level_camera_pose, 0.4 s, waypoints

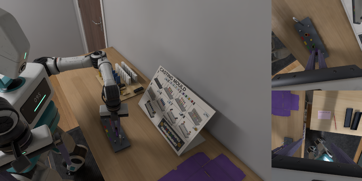R -268 509 206, 0 100 0, -85 0 -52, 128. L -99 734 520, 0 100 0, 99 0 11, 12. Base. Camera 822, 0 67 75, 100 0 0
R433627302500600500415500448128 L475684380500600500599500511012 B500500500

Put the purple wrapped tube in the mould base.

L475688380499600503599501512000
